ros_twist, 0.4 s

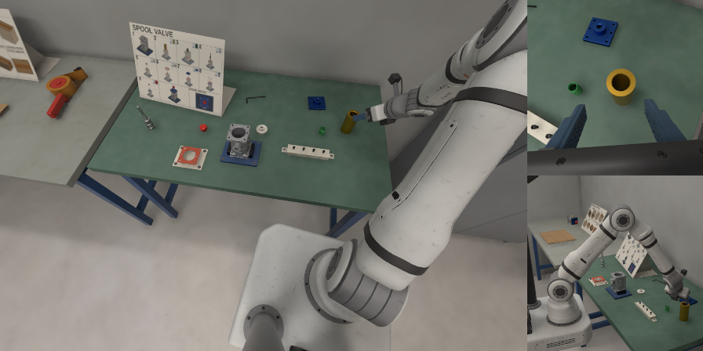R 649 -28 152, 45 39 -80, 61 -79 -4, 71. Camera -14 168 767, 45 13 -88, 28 -96 0

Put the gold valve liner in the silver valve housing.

twist: {linear: {x: 0.050, y: 0.024, z: -0.034}, angular: {x: -0.09, y: 0.01, z: -0.07}}
gripper: {position: 0.071}
